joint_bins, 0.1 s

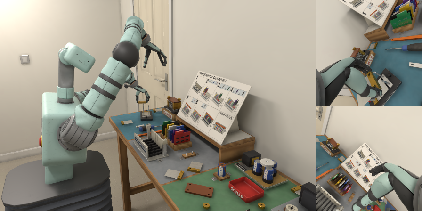R joints 152 37 -92 71 -105 106 -149, 477 38 454, 0 -1 -100, 100 0 0, 81, tips 13 -10 103, 18 89 104, 3 90 105. L joints 43 69 -4 79 109 -96 9, 562 458 133, -2 1 -100, -90 44 2, 51, tips 13 -7 105, 17 -70 106, 3 -70 106. Torso joints 210. Base. Camera 13 -1033 658, 39 86 -33, 91 -42 -2

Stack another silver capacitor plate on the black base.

128 128 128 128 128 128 128 255 128 128 128 128 128 128 128 128 128 127 125 126 128 121 132 130 114 128 128 128 128 128 128 128 128 128 128 128 128 128
